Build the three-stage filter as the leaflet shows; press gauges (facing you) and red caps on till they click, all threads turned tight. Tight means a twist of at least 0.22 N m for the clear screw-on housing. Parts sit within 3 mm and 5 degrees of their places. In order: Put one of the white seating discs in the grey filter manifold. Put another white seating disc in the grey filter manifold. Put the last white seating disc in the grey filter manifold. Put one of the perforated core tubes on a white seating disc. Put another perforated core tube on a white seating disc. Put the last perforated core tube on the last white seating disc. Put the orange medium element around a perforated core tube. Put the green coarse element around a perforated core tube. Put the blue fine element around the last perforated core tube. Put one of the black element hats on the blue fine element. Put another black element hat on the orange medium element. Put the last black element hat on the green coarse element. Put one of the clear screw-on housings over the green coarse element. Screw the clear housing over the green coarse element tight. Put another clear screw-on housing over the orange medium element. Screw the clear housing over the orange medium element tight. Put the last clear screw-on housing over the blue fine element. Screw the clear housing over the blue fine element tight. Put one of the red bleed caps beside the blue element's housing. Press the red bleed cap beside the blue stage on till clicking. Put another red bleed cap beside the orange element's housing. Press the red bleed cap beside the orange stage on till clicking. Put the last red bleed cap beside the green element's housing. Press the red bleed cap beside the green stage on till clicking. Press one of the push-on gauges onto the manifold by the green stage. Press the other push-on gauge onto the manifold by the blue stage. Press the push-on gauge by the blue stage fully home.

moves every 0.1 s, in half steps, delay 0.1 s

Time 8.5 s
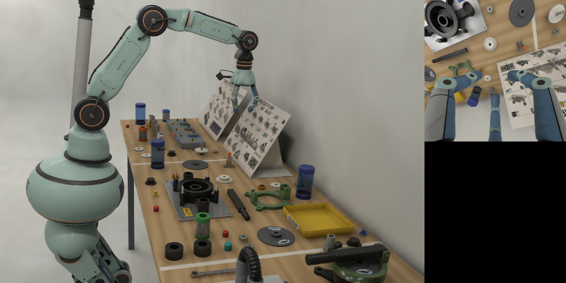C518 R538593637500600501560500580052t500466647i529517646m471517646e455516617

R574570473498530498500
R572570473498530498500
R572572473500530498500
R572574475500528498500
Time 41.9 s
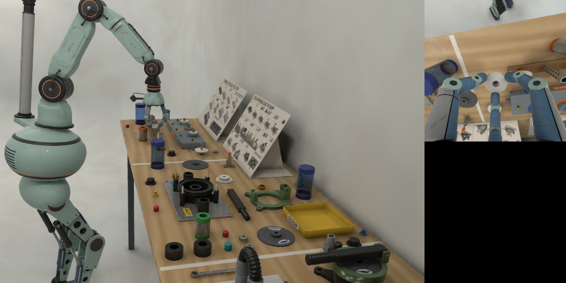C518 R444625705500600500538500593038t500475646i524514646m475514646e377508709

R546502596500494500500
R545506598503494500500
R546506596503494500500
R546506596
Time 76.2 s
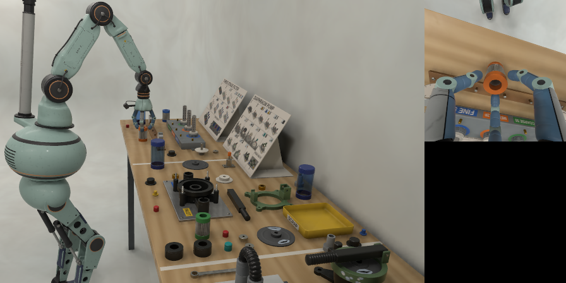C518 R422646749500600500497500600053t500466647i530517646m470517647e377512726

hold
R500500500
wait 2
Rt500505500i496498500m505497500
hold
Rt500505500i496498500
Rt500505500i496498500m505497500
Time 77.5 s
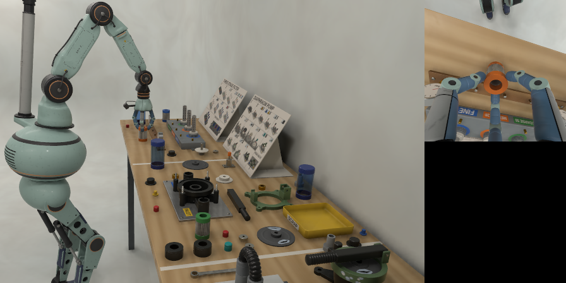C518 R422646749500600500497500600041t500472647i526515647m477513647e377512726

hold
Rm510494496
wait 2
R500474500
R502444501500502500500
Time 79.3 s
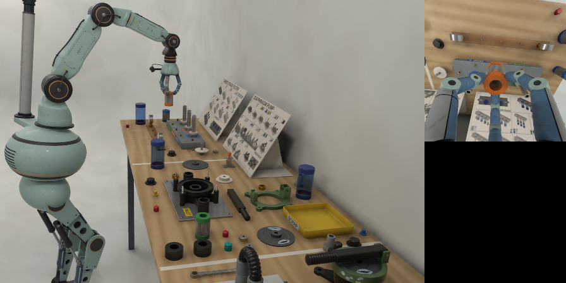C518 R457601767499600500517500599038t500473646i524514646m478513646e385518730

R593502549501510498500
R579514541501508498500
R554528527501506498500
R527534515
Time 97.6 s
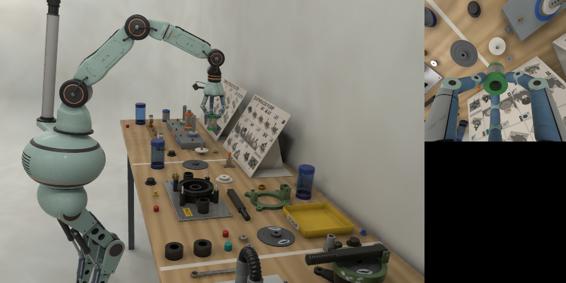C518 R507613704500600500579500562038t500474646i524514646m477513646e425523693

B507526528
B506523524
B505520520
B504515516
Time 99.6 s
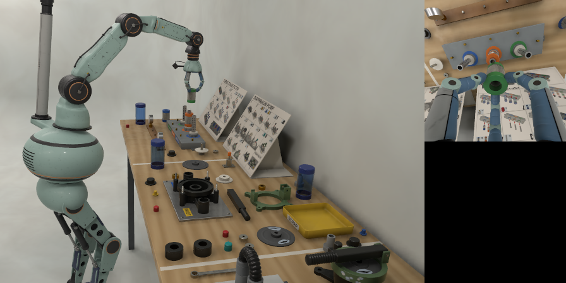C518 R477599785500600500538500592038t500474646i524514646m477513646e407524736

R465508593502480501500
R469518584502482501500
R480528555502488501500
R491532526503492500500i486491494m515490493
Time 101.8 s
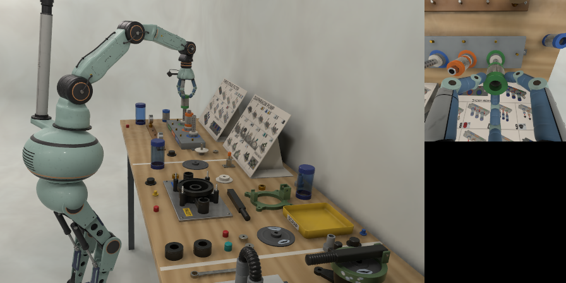C518 R470613804500600500524500597038t500474646i524513646m477513646e408531746

R500554500
R500552500
R501552498
R501548498
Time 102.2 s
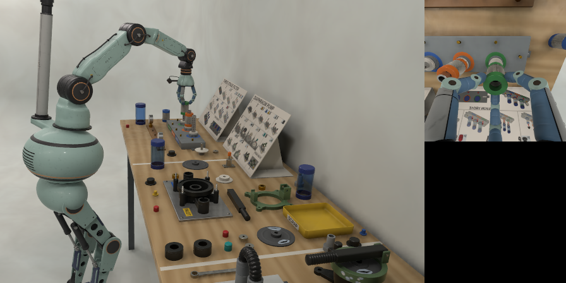C518 R470625804500600499524501597038t500474646i524513646m477513646e410535748

R500534500
R499520502500500500500
R498510499
R500504500
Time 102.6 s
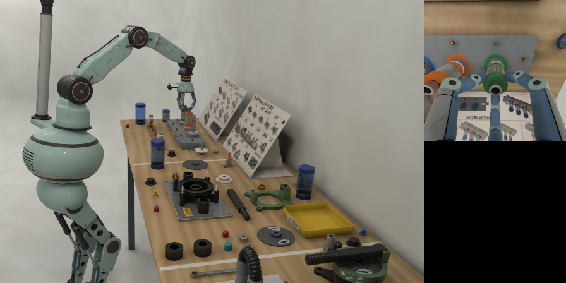C518 R470631804500600499524501597038t500474646i524513646m477513646e411536749

R500504500
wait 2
R501502498t500507498i492496498m507495497
R501500498t500499500i499500500m501500500
Rt500498500i502501500m498501500
Rt500496500i503502500m497502500
Rt500494500i505503500m495503500
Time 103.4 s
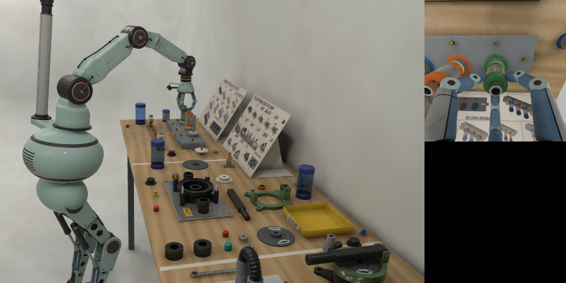C518 R470631803500600499524501597042t500472646i525514646m475514646e411536749

Rt500494500i505503500m495503500
Rt500496500i503502500
hold
hold
hold
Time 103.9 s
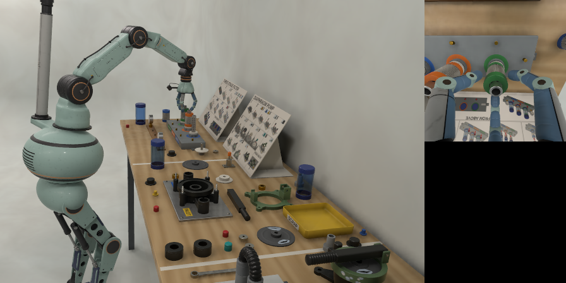C518 R470632803500600499524501597053t500465646i530517646m470517646e411536749

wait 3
R499474502500502500500
R494450508500504500500
R474448533500512500500
R453464562500520500500
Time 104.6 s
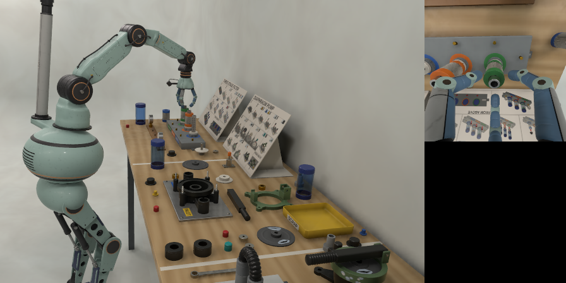C518 R469625805500600500527500596053t500465646i530517646m470517646e410535748

R441484581500524500500
R438500586500524500500
R435510586500524500500
R436518585500524500500
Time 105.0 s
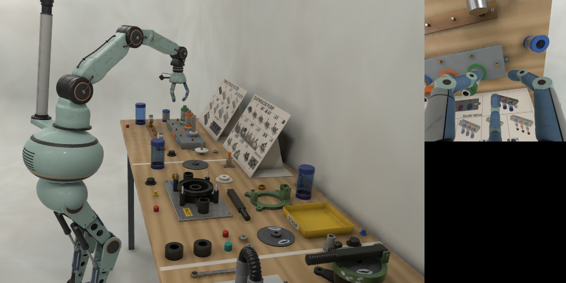C518 R456622822500600499544501590053t500465646i530517646m470517646e404537755

R437524583502524501500
R441532578503524500500
R451544564503522500500
R466552547502518501500
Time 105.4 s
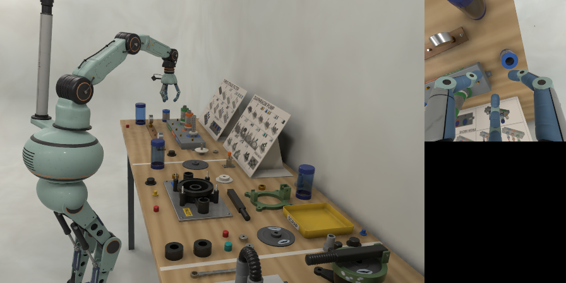C518 R442628840500600500559500580053t500465646i530517646m470517646e400545766

R482542524500510500500
R494528508
R500514500
hold
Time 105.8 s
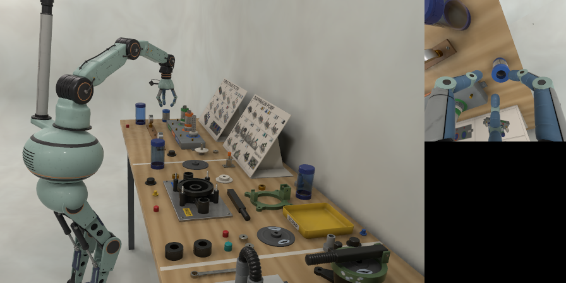C518 R439636844500600500564500576053t500465646i530517646m470517646e398553771

R500502500
hold
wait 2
R502512511
R505526521
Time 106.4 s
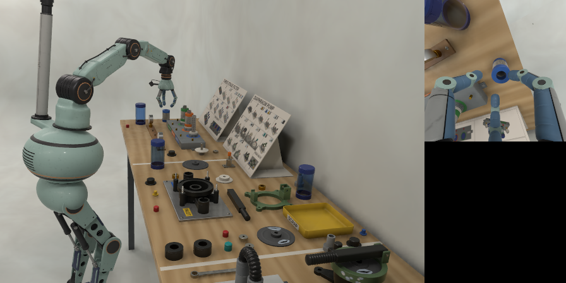C518 R439636845500600500564500577053t500465646i530517646m470517646e399554772

R504536518
R501538508
R499528502
R500516500
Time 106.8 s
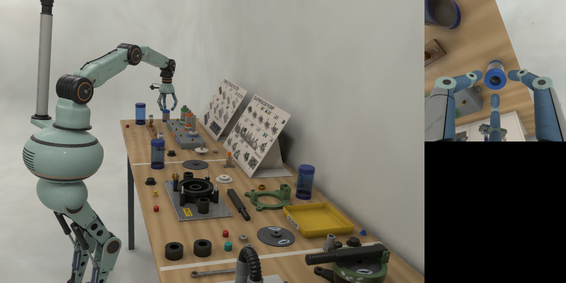C518 R440643848500600499564500577053t500465646i530517646m470517646e399560774

hold
R501504498
R500502500
hold
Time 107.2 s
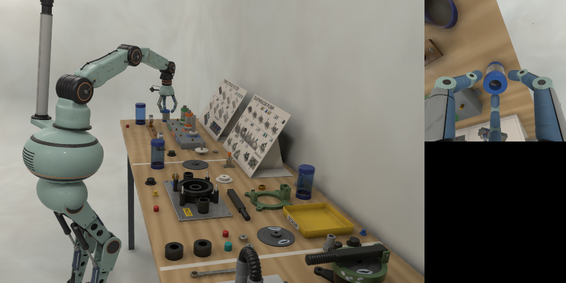C518 R440646848500600500564500577053t500465646i530517646m470517646e399561774

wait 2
Rt500504500i496498500m504498500
hold
Rt500504500
Rt500504500i496498500m504498500
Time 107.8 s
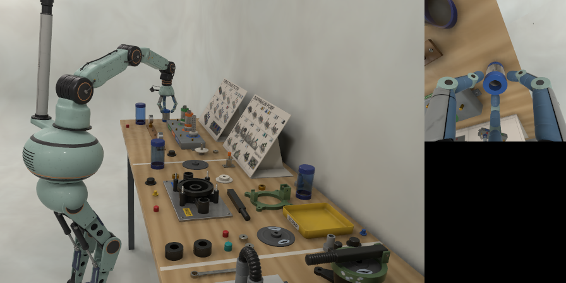C518 R440646848500600500564500577046t500469646i527515646m473516646e399561774

Rt500504500i497498500
Rt500504500i497498500m503498500
Rt500501500i500499500m500499500
Rt500505498i494496498m506496498
Rt500510496i487493495m513493495
Rt500513495i483490493m517491493
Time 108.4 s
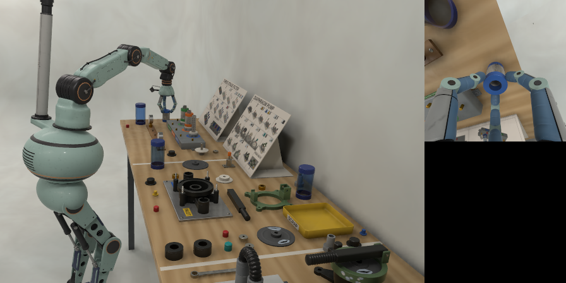C518 R440646848500600500564500577041t500472646i525514646m475514646e399561774

Ri484491493m516491493
hold
hold
R501474498
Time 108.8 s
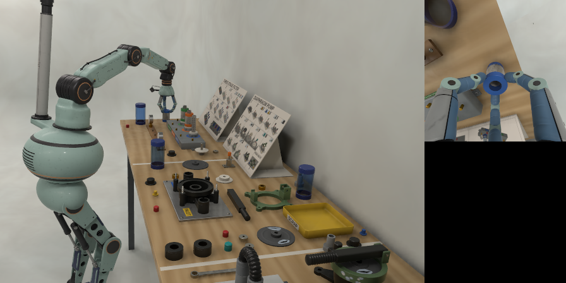C518 R440646848500600500564500577039t500473646i523514646m476513646e399561774

R501446498500498500500
R503420492500494500500
R506406485500490500500
R514400471500490500500
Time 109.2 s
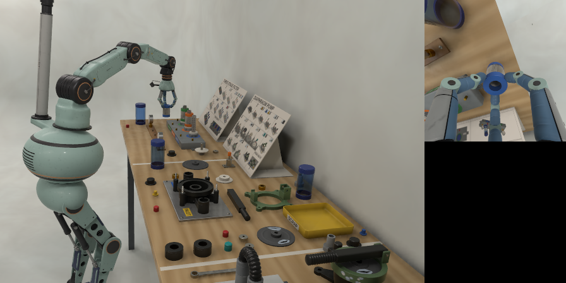C518 R440635847500600500563500578038t500473646i523514646m476513646e399556772

R521406458500490500500
R527418443499490502500
R535430429499490502500
R538446417499488502500
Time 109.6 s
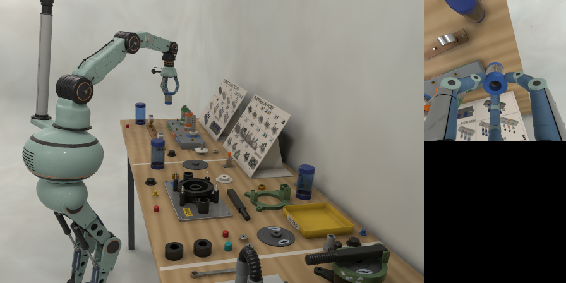C518 R444615838500600500556500583038t500473646i523514646m476513646e399543764

R539460412500488500500
R543472410500490500500
R547480405497490500500
R545486404497490500500
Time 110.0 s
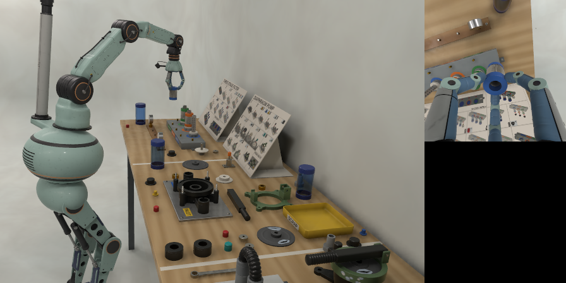C518 R454605817500600501548499587038t500473646i523514646m476513646e400527748

R544486406500490500500i486490493m516493493
R544486406500490500500
R545488404499490502500
R545488404497490500500
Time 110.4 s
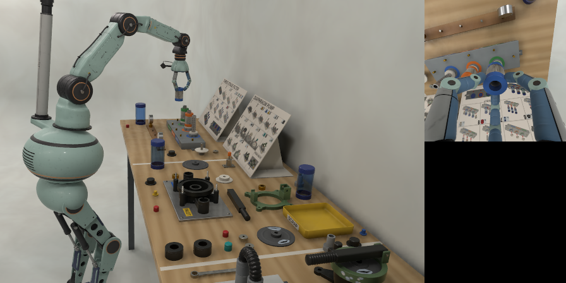C518 R463603798500600501542499591038t500473646i523513646m476514646e401522740

R545488404498490499500
R544488406498488499500
R544492406500488500500
R545494404500490500500
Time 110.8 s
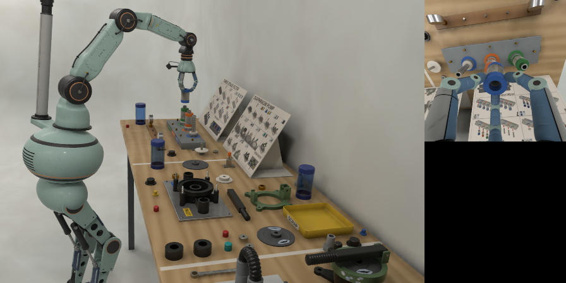C518 R474600775500600501533499594038t500473646i524513646m477514646e403517728

R547500405497490500500
R542510412497490500500
R534522426500492500500
R520528455500494500500
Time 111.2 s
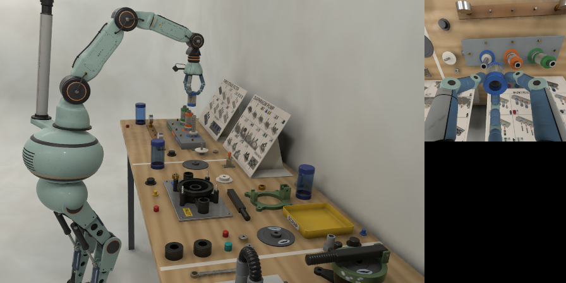C518 R483601755500600501526500596038t500473646i524513646m477514646e406517722

R509530481
R502526497
R500520500498500499500
R500512500
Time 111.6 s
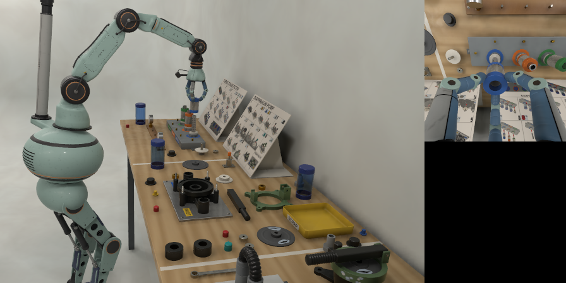C518 R485607751499600501524500597038t500473646i524513646m477514646e408518721

hold
R500502500
hold
hold
Ri485492494m515492494
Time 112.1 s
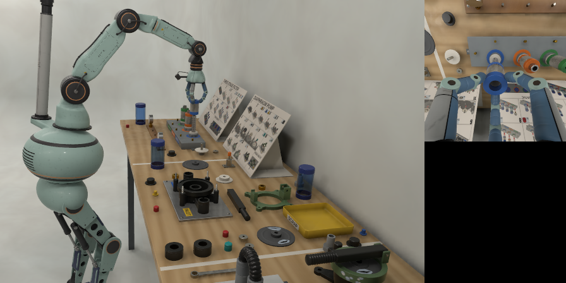C518 R485608751500600500524500597038t500473646i524513646m477514646e408518722

hold
hold
R500508500
R503518500
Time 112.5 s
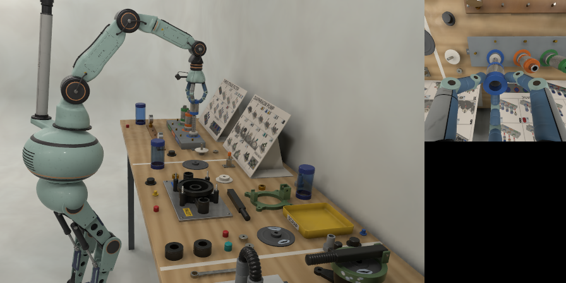C518 R485608751500600500524500597038t500473646i523514646m476514646e408518722

R503522500
R501522498
R498512499
hold
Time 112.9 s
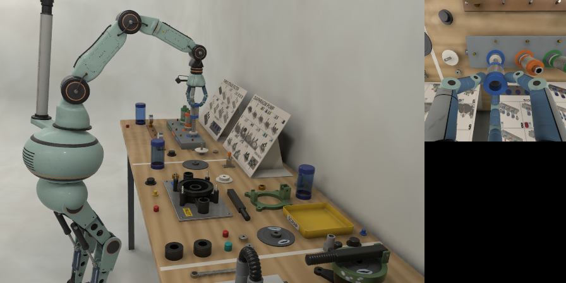C518 R485613750500600500524500597038t500473646i523514646m476514646e410519722

hold
hold
R500520500
R500542500
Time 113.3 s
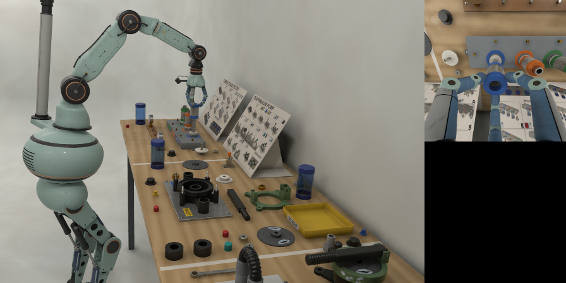C518 R485613751500600500524500597038t500473646i523514646m476514646e410519722

R500552500
R500554500
R500552500
R500550500
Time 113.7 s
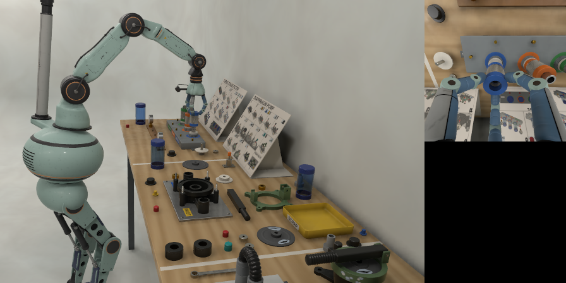C518 R485626750500600500524500597038t500473646i523514646m476514646e414523724

R500534500
R499520502
R500508500
R500504500
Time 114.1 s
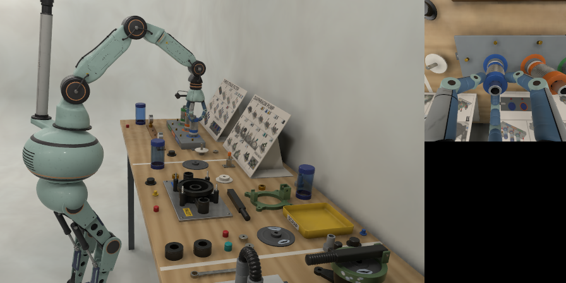C518 R485631751500600500524500597038t500473646i523514646m476513646e415525725

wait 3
Rt500506498i492495497m508496497
R500500500t500501500i499500500m501500500
Rt500498500i502501500m498501500
Rt500496500i503502500m497502500
Rt500495500i504502500m496502500
hold
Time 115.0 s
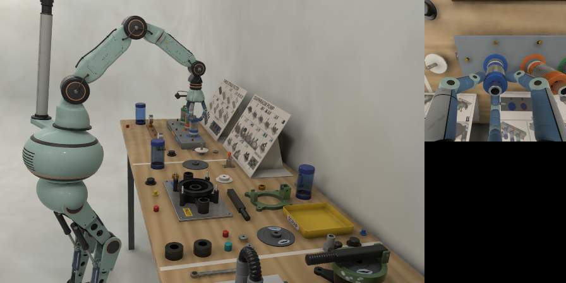C518 R485632751500600500524500597044t500470646i526515646m474515646e415525725

hold
Rt500498500i502501500m498501500
R500496500t500504500i496498500m504498500
R498474499m504498500
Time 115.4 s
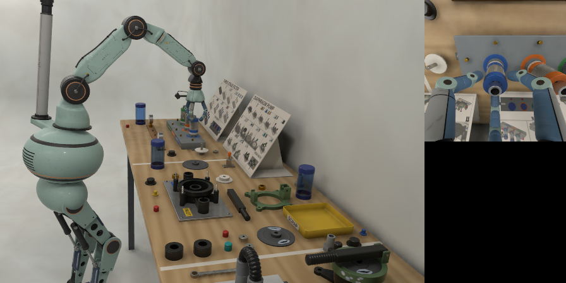C518 R485632751500600500524500597051t500466646i529517646m471516646e415525725

R497452490500504500500
R491448459500512500500t500503499i497498499m503498499
R481458424500520500500t500512496i485491494m515492494
R472474406500524500500t500504499i495497499m505497499
